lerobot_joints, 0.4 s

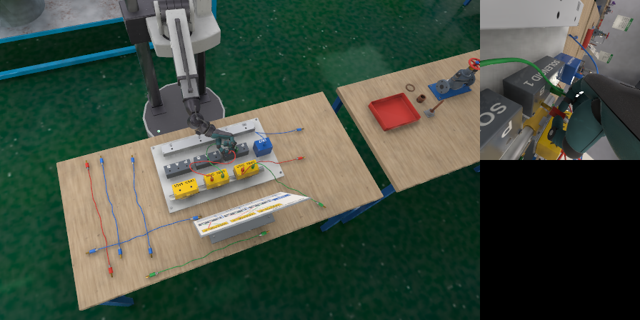R joints 7 68 70 -103 49 4, 715 60 896, 90 8 -44, -12 99 -8, 0, tips 19 35 105, 20 57 104, 7 32 71, -8 29 65, -17 31 58. Torso joints 708. Base. Camera 1343 -264 2276, -38 23 -90, 36 93 9
{"j1.pos": 7.2, "j2.pos": 68.3, "j3.pos": 69.7, "j4.pos": -102.7, "j5.pos": 48.7, "j6.pos": 3.8, "grip.pos": 0, "thumb_x.pos": 18.6, "thumb_y.pos": 35.4, "thumb_z.pos": 105.1, "index_x.pos": 20.0, "index_y.pos": 57.3, "index_z.pos": 103.8, "middle_x.pos": 6.6, "middle_y.pos": 32.4, "middle_z.pos": 71.4, "ring_x.pos": -7.7, "ring_y.pos": 29.5, "ring_z.pos": 64.9, "little_x.pos": -17.2, "little_y.pos": 31.0, "little_z.pos": 57.6, "t1.pos": 708.3, "forward.pos": 0.0, "left.pos": 0.0, "turn_left.pos": 0.0}

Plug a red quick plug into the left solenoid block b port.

{"j1.pos": 7.2, "j2.pos": 67.5, "j3.pos": 68.2, "j4.pos": -102.1, "j5.pos": 48.3, "j6.pos": 2.6, "grip.pos": 0, "thumb_x.pos": 18.6, "thumb_y.pos": 45.3, "thumb_z.pos": 99.2, "index_x.pos": 21.4, "index_y.pos": 47.1, "index_z.pos": 97.9, "middle_x.pos": 7.1, "middle_y.pos": 32.4, "middle_z.pos": 70.5, "ring_x.pos": -8.7, "ring_y.pos": 29.5, "ring_z.pos": 63.0, "little_x.pos": -16.4, "little_y.pos": 31.1, "little_z.pos": 58.5, "t1.pos": 708.1, "forward.pos": 0.0, "left.pos": 0.1, "turn_left.pos": 0.0}
